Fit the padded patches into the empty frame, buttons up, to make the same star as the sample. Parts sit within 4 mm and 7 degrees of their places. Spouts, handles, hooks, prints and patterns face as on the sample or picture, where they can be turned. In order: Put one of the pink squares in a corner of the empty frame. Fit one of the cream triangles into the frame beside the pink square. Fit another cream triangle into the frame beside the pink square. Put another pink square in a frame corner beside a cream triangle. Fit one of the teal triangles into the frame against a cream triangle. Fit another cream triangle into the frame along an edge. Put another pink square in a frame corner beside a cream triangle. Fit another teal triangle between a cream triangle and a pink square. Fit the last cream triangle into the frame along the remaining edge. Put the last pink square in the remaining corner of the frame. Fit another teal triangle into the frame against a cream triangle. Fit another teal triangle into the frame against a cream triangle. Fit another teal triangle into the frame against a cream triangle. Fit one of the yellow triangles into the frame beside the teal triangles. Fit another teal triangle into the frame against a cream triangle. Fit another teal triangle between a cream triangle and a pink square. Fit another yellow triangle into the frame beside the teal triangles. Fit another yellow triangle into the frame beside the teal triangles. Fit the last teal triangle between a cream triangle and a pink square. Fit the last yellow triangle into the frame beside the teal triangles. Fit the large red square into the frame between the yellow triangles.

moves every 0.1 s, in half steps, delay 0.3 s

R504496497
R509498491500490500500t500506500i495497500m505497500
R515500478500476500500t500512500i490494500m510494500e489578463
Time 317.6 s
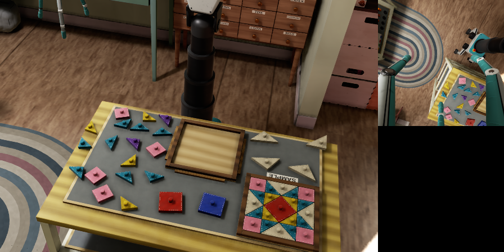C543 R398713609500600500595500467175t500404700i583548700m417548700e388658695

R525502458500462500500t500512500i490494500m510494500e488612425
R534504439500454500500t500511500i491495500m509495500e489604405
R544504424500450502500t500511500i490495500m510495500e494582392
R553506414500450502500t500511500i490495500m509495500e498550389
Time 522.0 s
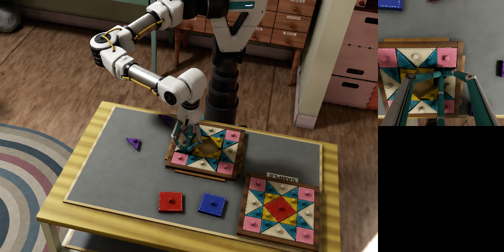C543 R513784523500600500428500569004t500494700i507506701m492504700e441718575

R496492503500480500500
R495494505500474500500
R495498505500472500500
R497500504500478500500
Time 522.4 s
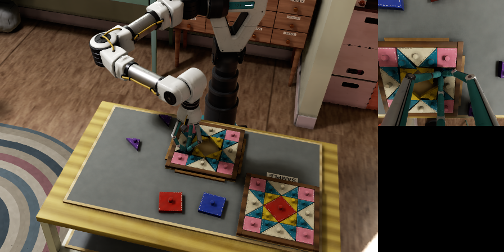C543 R513784523500600500426500567004t500494699i507506701m492504700e441718576

R499502504
hold
hold
hold
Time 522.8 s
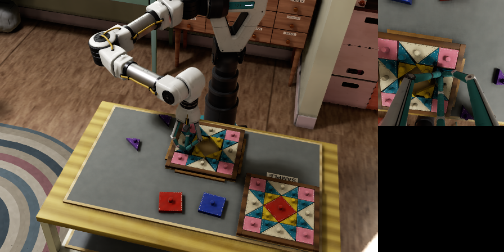C543 R512784523500600500418500557003t500494699i506506700m491504700e441717576

Rm521489491
Rt500509496i487490493m515493493
Rt500497499i499497497m503500497
Rt500490500i508502499m495504499
Rt500489501i509503500m494506500
Rt500491500i508504500m494505500
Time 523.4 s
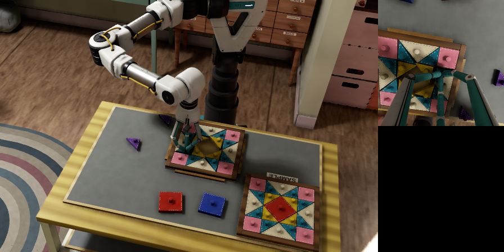C543 R512784523500600500417500556003t500494699i506506700m491504700e441717576

Rt500495500i504502500m497502500
Rt500498500i500501500
R502496502t500502500i499500500
R502488502
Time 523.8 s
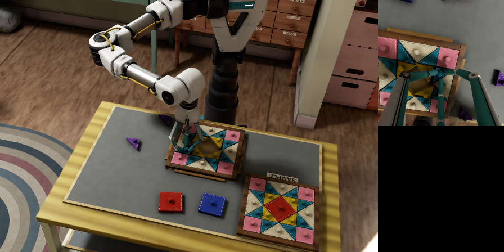C543 R511784523500600500417500556022t500482700i515509700m485509699e440717577

R502476502
R502464502
R502456502
R502458502
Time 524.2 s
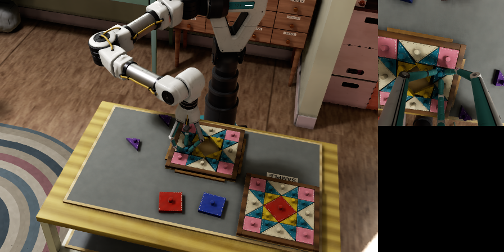C543 R511783523500600500417500556023t500482699i516509699m484509699e440717576

R502466502
R502478502
hold
hold
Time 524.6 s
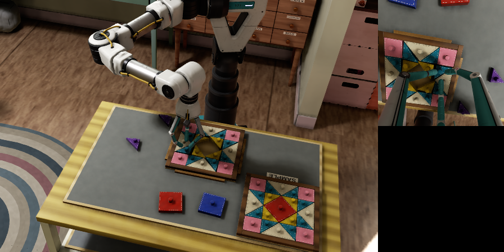C543 R511778523500600500417500556023t500482699i516509699m484509699e441716576

hold
R515498508500512500500
R532498516500524500500
R560500526500532500500
R581504536500536500500
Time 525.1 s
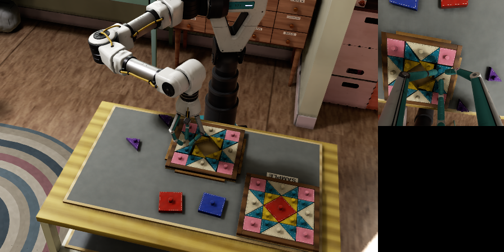C543 R511776523500600500417500556023t500482699i516509699m484509699e441715576

R583522535500538502500
R575542533500538502500
R549552522500538500500
R526548513500536500500
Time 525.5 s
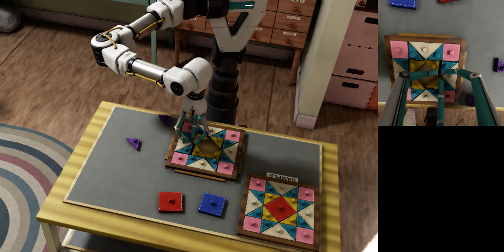C543 R518776526500600500426500567023t500482699i516509699m484509699e444716573

R511536507500528500500
R503524504500518500500
R501514506
R497506510
